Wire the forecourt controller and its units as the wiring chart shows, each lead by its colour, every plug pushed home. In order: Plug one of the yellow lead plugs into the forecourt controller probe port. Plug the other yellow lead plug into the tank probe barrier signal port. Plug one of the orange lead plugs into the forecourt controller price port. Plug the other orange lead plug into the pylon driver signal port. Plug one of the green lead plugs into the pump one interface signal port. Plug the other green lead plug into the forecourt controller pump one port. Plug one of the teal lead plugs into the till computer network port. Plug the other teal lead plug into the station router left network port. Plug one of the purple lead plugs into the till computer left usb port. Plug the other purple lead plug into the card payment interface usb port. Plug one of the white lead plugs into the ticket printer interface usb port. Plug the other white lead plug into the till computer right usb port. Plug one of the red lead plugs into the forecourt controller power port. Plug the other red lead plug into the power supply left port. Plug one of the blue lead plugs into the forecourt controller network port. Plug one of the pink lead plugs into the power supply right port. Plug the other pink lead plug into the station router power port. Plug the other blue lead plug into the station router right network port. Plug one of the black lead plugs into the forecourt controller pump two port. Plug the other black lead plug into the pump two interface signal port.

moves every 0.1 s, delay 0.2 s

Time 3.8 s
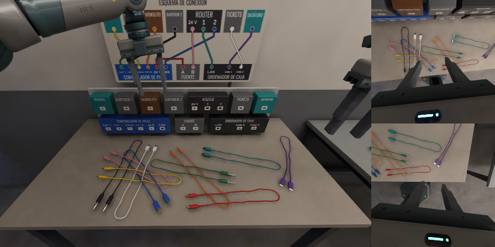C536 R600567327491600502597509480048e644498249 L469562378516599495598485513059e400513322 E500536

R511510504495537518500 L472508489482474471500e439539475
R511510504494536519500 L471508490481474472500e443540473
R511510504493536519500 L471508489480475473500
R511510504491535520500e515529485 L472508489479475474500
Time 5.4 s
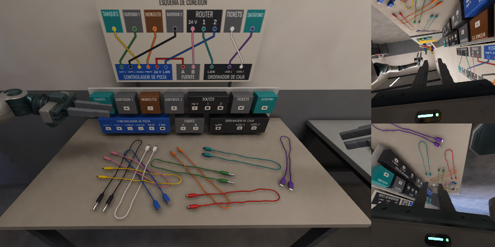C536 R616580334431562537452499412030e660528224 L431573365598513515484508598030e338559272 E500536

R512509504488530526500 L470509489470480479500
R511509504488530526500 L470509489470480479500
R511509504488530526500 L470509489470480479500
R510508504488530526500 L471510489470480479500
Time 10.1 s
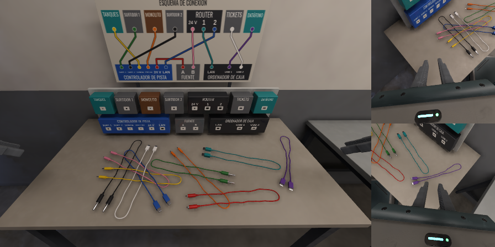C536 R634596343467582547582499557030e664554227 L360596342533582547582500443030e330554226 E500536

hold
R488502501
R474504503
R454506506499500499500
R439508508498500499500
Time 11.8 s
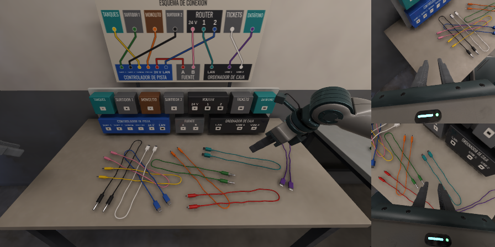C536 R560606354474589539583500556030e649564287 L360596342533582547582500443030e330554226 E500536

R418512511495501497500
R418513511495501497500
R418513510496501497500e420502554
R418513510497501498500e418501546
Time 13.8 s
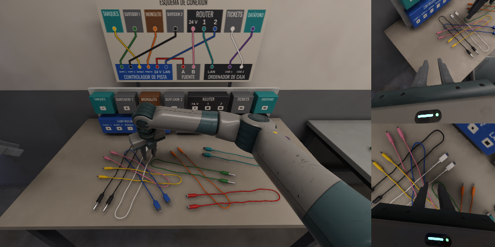C536 R457636370487597522585500553030e549575337 L360596341533582547582500443030e331554226 E500536

hold
R501499499
R502499500
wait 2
R501499499
hold
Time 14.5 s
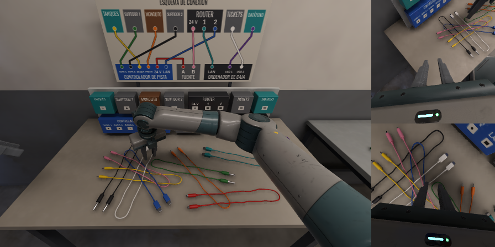C536 R458635370487597522585500553030e550575337 L360596341533582547582500443030e331554226 E500536

hold
R501507499500500500485
R501514499
R501518498
R501517499
R501518499
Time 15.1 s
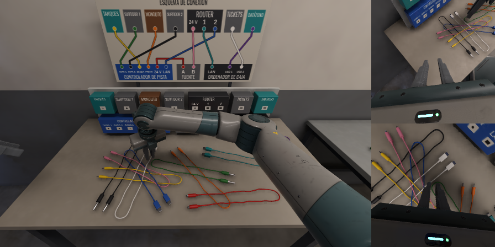C536 R458638370487597522585500553015e550577337 L360596341533582547582500443030e331554226 E500536

R501519499
R500517499
R500513499
R501511499
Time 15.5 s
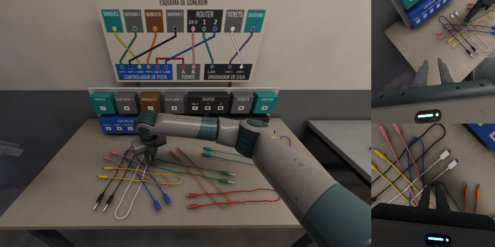C536 R458644370487597522585500553015e549581336 L360596341533582547582500443030e331554226 E500536

R501508499
R501506499
hold
hold
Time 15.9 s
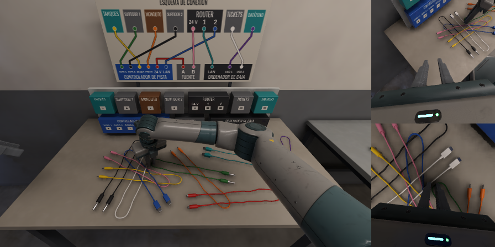C536 R457648370487597522585500553015e549582336 L360596341533582547582500443030e331554226 E500536

hold
hold
hold
R501503499499500500485
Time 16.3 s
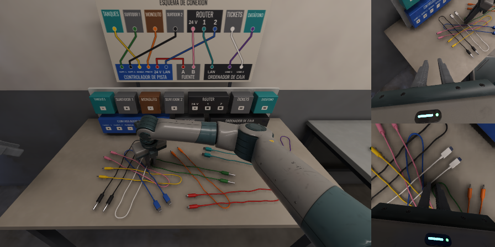C536 R457648370486596522585500553015e549582336 L360596342533582547582500443030e331554226 E500536

hold
hold
hold
hold
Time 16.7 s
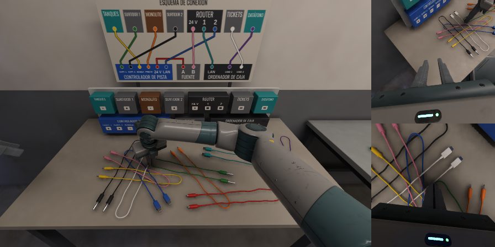C536 R457648370486597522585501553002e550583336 L360596342533582547582500443030e331554226 E500536

hold
hold
hold
hold
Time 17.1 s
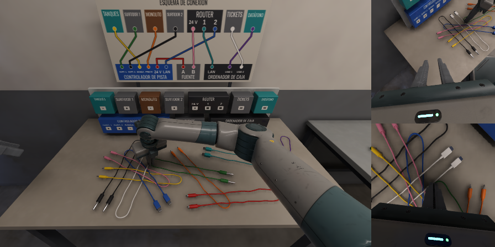C536 R457648370486597522585501553002e549583336 L360596342533582547582500443030e331554226 E500536

hold
hold
hold
hold
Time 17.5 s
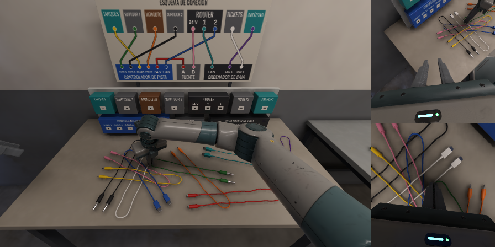C536 R457648370486597522585501553002e549583336 L360596342533582547582500443030e331554226 E500536

R503493500
R505482500e503486503
R510466500
R515454498
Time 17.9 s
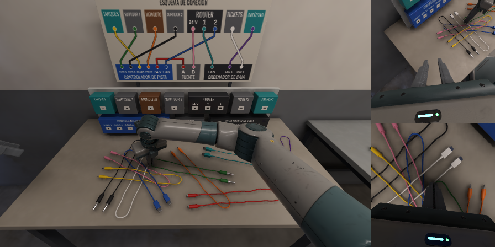C536 R458647370486597521585501553002e550581336 L360596342533582547582500443030e331554226 E500536

R522447498
R527444498
R531443498
R532443498e528464503
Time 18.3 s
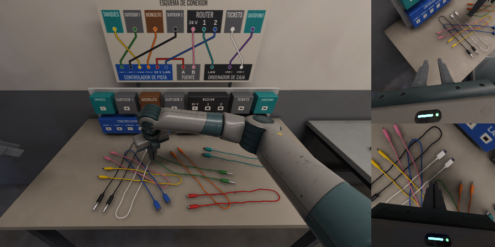C536 R463632370486597522585500553002e556572338 L360596341533582547582500443030e331554226 E500536

R533442498e526463502
R532442498 Le500500501
R531442498
R530441498
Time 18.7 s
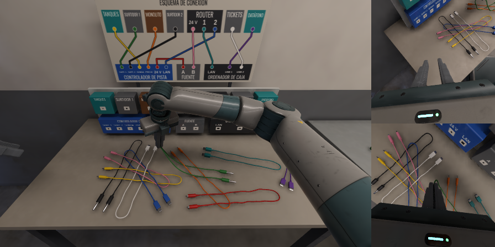C536 R473613369486597522585500553002e566560339 L360596341533582547582500443030e331554226 E500536

R528441498
R527440498
R524439498
R522439498
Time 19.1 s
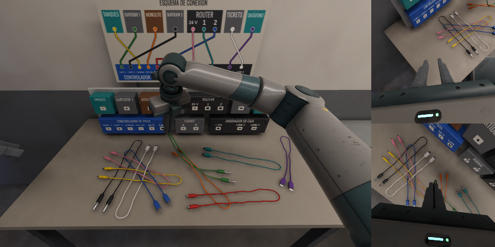C536 R483593369486597522585501553002e573549338 L360596341533582547582500443030e331554226 E500536

R520438498e511451490
R519438498e509448488
R517436498e509443484
R515437498e505446483
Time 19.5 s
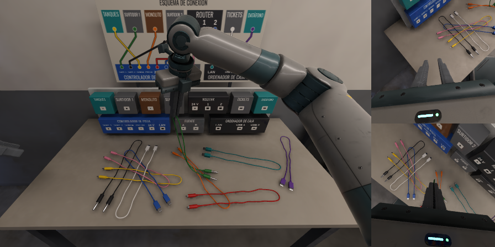C536 R490573369486597521585500553002e577535335 L360596341533582547582500443030e331553226 E500536

R513436499e501448482
R511435499e498447479
R509435499e493451479
R507436498e490451477
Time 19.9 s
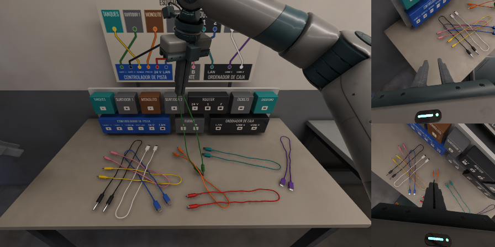C536 R494552368486597521585501553002e578517329 L360596341533582547582500443030e331554226 E500536

R505442498501500500500e488455478
R504450498e487463481
R503462499
R502474499
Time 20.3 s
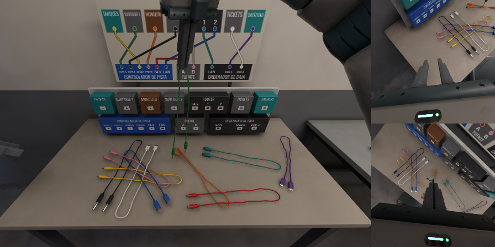C536 R496533368486597521585501553002e575505323 L360596341533582547582500443030e331554226 E500536

R501485499
hold
hold
hold
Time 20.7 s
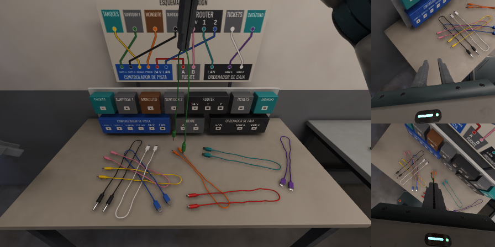C536 R496522368486597522585500553002e572498319 L360596342533582547582500443030e331554226 E500536

hold
hold
hold
hold
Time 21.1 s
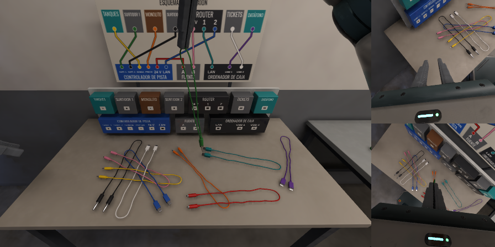C536 R496522368486597522585500553002e572498319 L360596342533582547582500443030e331554226 E500536

hold
hold
hold
hold
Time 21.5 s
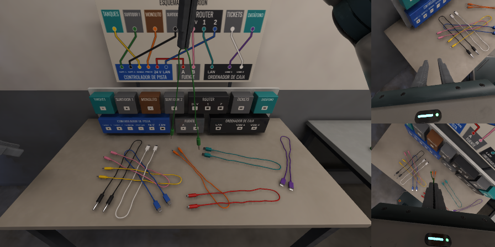C536 R496522368486597522585500553002e572498319 L360596342533582547582500443030e331554226 E500536

hold
hold
hold
hold
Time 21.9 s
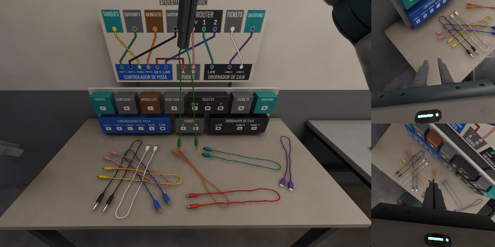C536 R496522368486597522585500553002e572498319 L360596342533582547582500443030e331554226 E500536

hold
hold
hold
hold
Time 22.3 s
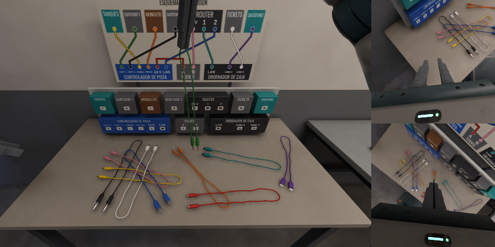C536 R496522368486597522585500553002e572498319 L360596342533582547582500443030e331554226 E500536

hold
hold
hold
hold
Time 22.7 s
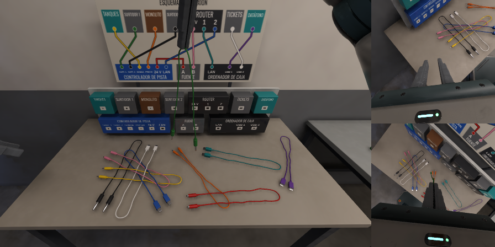C536 R496522368486597522585500553002e572498319 L360596342533582547582500443030e331554226 E500536

hold
hold
hold
hold
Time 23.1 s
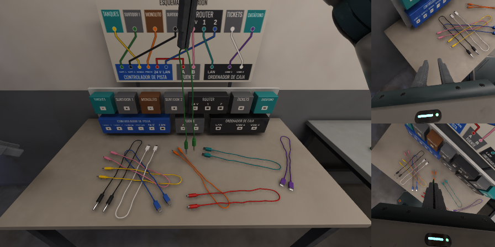C536 R496522368486597522585500553002e572498319 L360596342533582547582500443030e331554226 E500536

hold
hold
hold
hold
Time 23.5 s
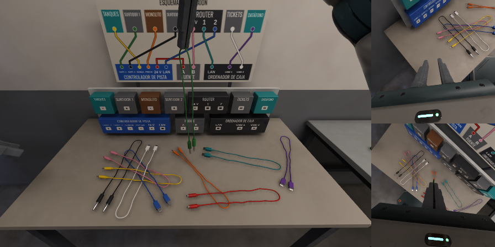C536 R496522368486597522585500553002e572498319 L360596342533582547582500443030e331554226 E500536

hold
hold
hold
hold
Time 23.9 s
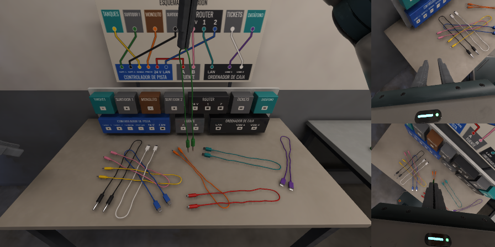C536 R496522368486597522585500553002e572498319 L360596342533582547582500443030e331554226 E500536

hold
hold
hold
hold
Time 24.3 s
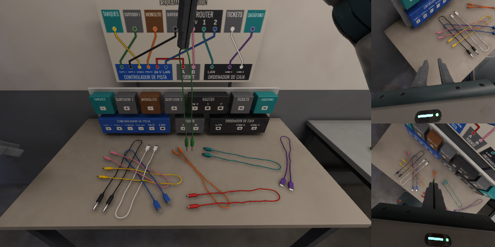C536 R496522368486597522585500553002e572498319 L360596342533582547582500443030e331554226 E500536

hold
hold
hold
hold
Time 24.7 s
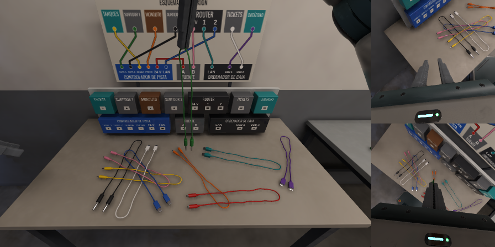C536 R496522368486597522585500553002e572498319 L360596342533582547582500443030e331554226 E500536

hold
hold
hold
hold
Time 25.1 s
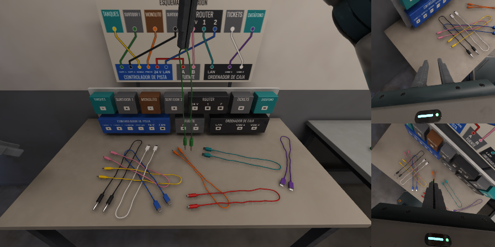C536 R496522368486597522585500553002e572498319 L360596342533582547582500443030e331554226 E500536

hold
hold
hold
hold
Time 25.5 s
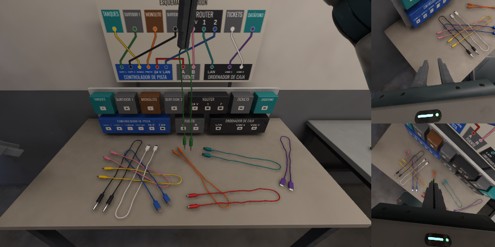C536 R496522368486597522585500553002e572498319 L360596342533582547582500443030e331554226 E500536

hold
hold
hold
hold
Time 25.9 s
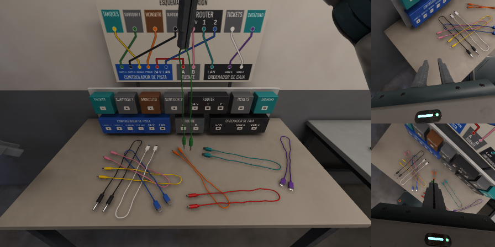C536 R496522368486597522585500553002e572498319 L360596342533582547582500443030e331554226 E500536

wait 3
R502500497e501497498
R503500495e504494495
R504500493500501500500e507492493
R506500490e509492493
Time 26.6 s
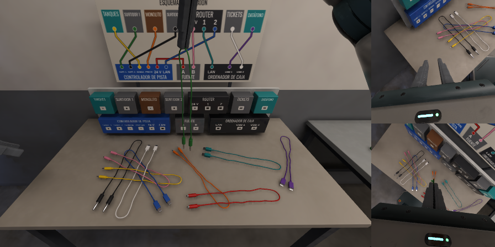C536 R496522368486597522585500553002e572497319 L360596341533582547582500443030e331554226 E500536

R507501488500501500500e511494494
R508501485500501500500
R509501482500502500500
R510501480
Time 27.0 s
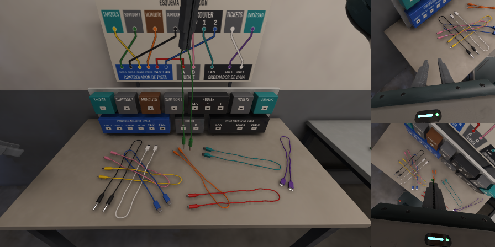C536 R498522365487597522585500552002e576495316 L360596342533582547582500443030e331554226 E500536

R511502477500502500500
R513502476499502500500
R513504475499502500500
R512507477499502500500
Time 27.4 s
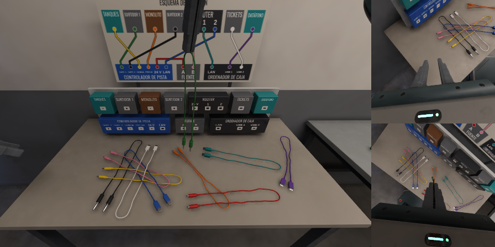C536 R501523359487596523587500550002e582494315 L360596342533582547582500443030e331554226 E500536

R510512479
R509516482500502500500
R508521484e517506498
R507525487e516507499
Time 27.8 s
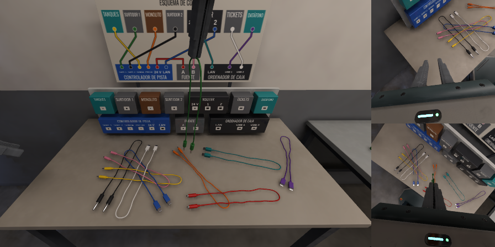C536 R504526352488597523588500548002e587495313 L359596342533582547582500443030e331554226 E500536

R506529490
R509531494
R530532510
R554531525
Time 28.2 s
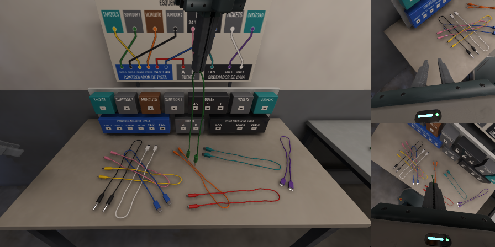C536 R506533348488597523588499547002e591497313 L359596342533582547582500443030e331554226 E500536

R568532534
R569533534e551535492
R562535531e544532491
R558536529
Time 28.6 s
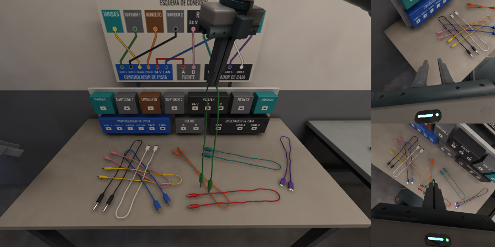C536 R522545356487597522588500547002e608510313 L360596342533582547582500443030e330554226 E500536

R556539528
R555541527
R554544527500501500500
R552545526
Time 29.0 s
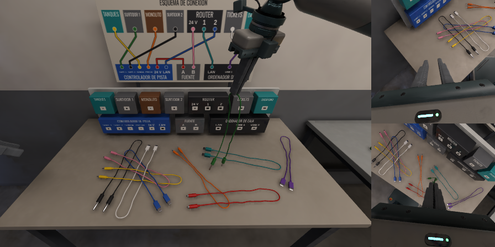C536 R540555365488597523588500547002e618518311 L360596342533582547582500443030e331554226 E500536

R551547526
R550549525
R548551524
R547552523
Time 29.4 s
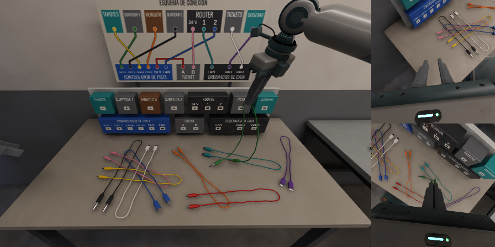C536 R557570374488597522588501547002e628530307 L359596342533582547582500443030e330554226 E500536

R545554522
R544556522
R541558521
R540559520e510527493
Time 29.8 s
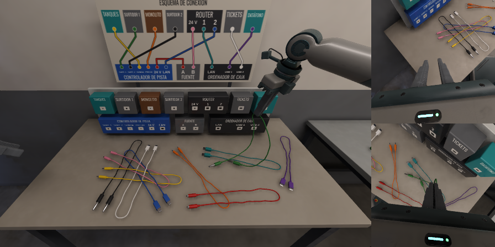C536 R575590383488597522588501547002e636544303 L359596342533582547582500443030e330554226 E500536

R536561518e508527494
R534563517e506526495
R530566515e503528498
R527566513e501527499
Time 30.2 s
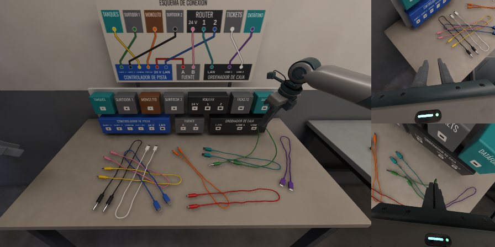C536 R587611390487597522588501547002e639553302 L359596342533582547582500443030e330553226 E500536

R520562509
R514553506
R508541503
R505530501
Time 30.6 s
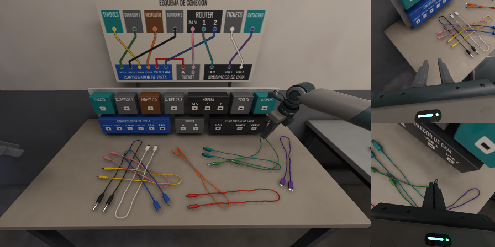C536 R596632394488597522589501546002e638562302 L359596341533582547582500443030e330554226 E500536

R502520500
R501515499501500500528
R500510499
R501507499
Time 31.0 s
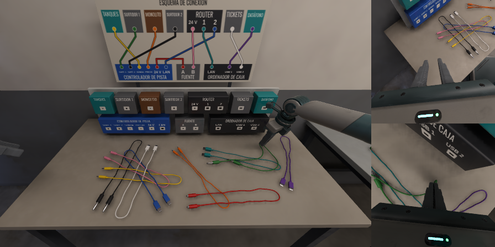C536 R597642395488597523589500546005e638566302 L359596342533582547582500443030e330554226 E500536

hold
hold
hold
R500500499
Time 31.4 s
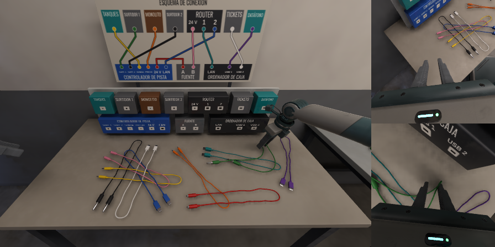C536 R598644395488597523589500546030e638567302 L359596342533582547582500443030e330554226 E500536

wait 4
R499500499
hold
hold
hold
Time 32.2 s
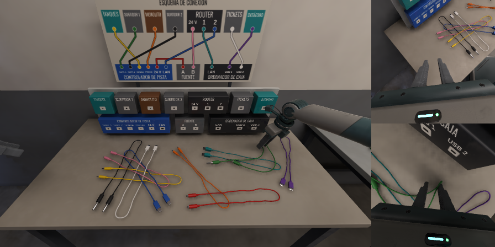C536 R597645395488597523589500546030e638567302 L359596342533582547582500443030e330554226 E500536

R501488499
R501475498
R502458496500500500500
R503449494e505476496 Le500500500
